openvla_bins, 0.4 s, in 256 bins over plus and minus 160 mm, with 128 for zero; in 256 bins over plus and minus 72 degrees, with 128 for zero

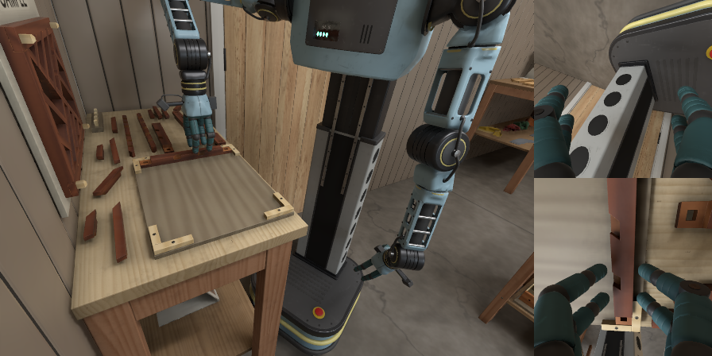R -183 -92 711, -3 88 47, -48 -43 76, 32, tips 19 -24 131, 19 24 131, -19 24 131, -19 -24 131. L 374 293 909, 0 37 93, -82 53 -21, 112, tips 19 66 131, 19 -66 131, -19 -66 131, -19 66 131. Base. Camera 1220, 6 -85 -52

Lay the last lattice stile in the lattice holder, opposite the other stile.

129 112 118 128 128 128 73 128 128 128 128 128 128 128 128 128 128 128 128 128 128 128 128 128 128 255 128 128 128 128 128 128 128 128 128 128 128 128 128 128 128
